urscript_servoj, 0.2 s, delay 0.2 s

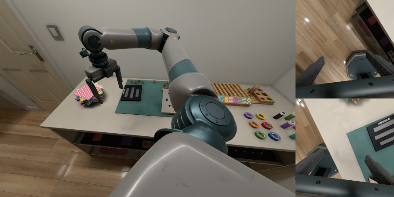R joints 101 54 -85 123 -77 98 -110, 487 -266 229, 0 0 -100, 0 -100 0, 128. L joints 106 42 -90 105 -76 97 -117, 579 219 263, 0 0 -100, 0 -100 0, 128. Torso joints 665. Base. Head -54 46. Camera 103 -66 591, 41 -57 -72, -81 -59 0
servoj([1.7681, 0.9477, -1.4894, 2.1550, -1.3416, 1.7063, -1.9135]) # right
rq_move(0) # right
servoj([1.8522, 0.7351, -1.5767, 1.8250, -1.3234, 1.6932, -2.0357]) # left
rq_move(0) # left
set_torso([0.665])
set_base([0.000, 0.000, 0.0000])
set_head([-0.9454, 0.7993])

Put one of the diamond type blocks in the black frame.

servoj([1.7653, 0.9751, -1.4951, 2.1659, -1.3468, 1.7030, -1.8530]) # right
rq_move(80) # right
set_base([0.000, 0.000, 0.0006])
set_head([-0.9606, 0.7988])
